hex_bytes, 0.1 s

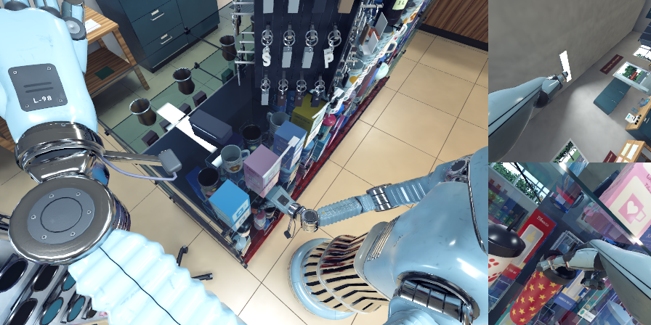R 33 964 362, -30 91 27, -65 -40 65, 59, tips 78 57 111, 26 141 132, 6 125 130, -9 58 72, -21 59 66. L -247 168 272, -51 57 65, 11 79 -61, 54, tips 57 -141 61, 29 -204 87, 5 -218 91, -20 -206 88, -45 -176 76. Camera 1428, -5 87 49, 100 5 0

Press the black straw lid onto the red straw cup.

8008067F97F381781296F800800800800800800800800800800800800800800800800800800800800800801800800800800800800800800800800800800800800800
